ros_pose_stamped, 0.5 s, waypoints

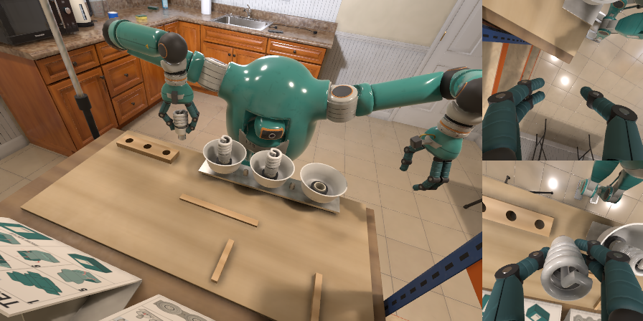R 313 -252 1043, 0 0 -100, -27 96 0, 33, tips 0 -25 145, 12 25 146, -12 25 146. L 315 435 1065, -1 0 -100, -94 -34 1, 55, tips 0 36 146, 12 -36 147, -12 -36 146. Base. Camera 878 64 1462, -74 -14 -65, -26 96 9
right_pose: {position: {x: 0.3130, y: -0.2523, z: 1.0432}, orientation: {x: -0.138, y: 0.990, z: 0.002, w: 0.001}}
right_gripper: {position: 0.0329}
right_thumb: {thumb_x: 0.0000, thumb_y: -0.0251, thumb_z: 0.1446}
right_index: {index_x: 0.0115, index_y: 0.0253, index_z: 0.1461}
right_middle: {middle_x: -0.0115, middle_y: 0.0247, middle_z: 0.1461}
left_pose: {position: {x: 0.3152, y: 0.4348, z: 1.0648}, orientation: {x: 0.820, y: -0.573, z: -0.007, w: 0.003}}
left_gripper: {position: 0.0549}
left_thumb: {thumb_x: 0.0000, thumb_y: 0.0365, thumb_z: 0.1457}
left_index: {index_x: 0.0115, index_y: -0.0356, index_z: 0.1467}
left_middle: {middle_x: -0.0115, middle_y: -0.0356, middle_z: 0.1464}
base: {forward: 0.0000, left: 0.0000, turn_left: 0.000}

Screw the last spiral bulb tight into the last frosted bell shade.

right_pose: {position: {x: 0.3156, y: -0.1278, z: 1.1144}, orientation: {x: -0.475, y: 0.880, z: 0.000, w: -0.001}}
right_gripper: {position: 0.0184}
right_thumb: {thumb_x: 0.0000, thumb_y: -0.0064, thumb_z: 0.1378}
right_index: {index_x: 0.0115, index_y: 0.0088, index_z: 0.1413}
right_middle: {middle_x: -0.0115, middle_y: 0.0097, middle_z: 0.1419}
left_pose: {position: {x: 0.3150, y: 0.4350, z: 1.0648}, orientation: {x: 0.820, y: -0.573, z: -0.006, w: 0.003}}
left_gripper: {position: 0.0555}
left_thumb: {thumb_x: 0.0000, thumb_y: 0.0367, thumb_z: 0.1457}
left_index: {index_x: 0.0115, index_y: -0.0352, index_z: 0.1467}
left_middle: {middle_x: -0.0115, middle_y: -0.0352, middle_z: 0.1464}
base: {forward: -0.0001, left: 0.0000, turn_left: 0.000}
